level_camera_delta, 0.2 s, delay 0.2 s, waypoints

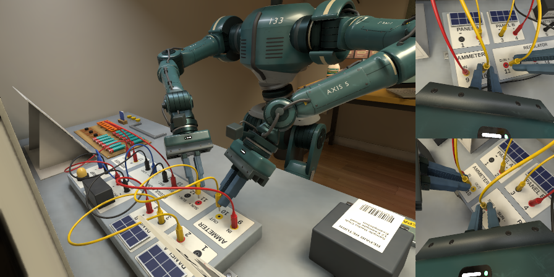R -48 314 477, 18 78 -60, -96 0 -29, 12. L 10 315 419, -61 76 -22, -34 0 94, 12. Base. Camera 397, -3 39 92, 100 7 0

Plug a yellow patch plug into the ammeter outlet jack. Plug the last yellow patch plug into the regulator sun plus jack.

R500502499500500500488 L500503500500500500488 B500499500
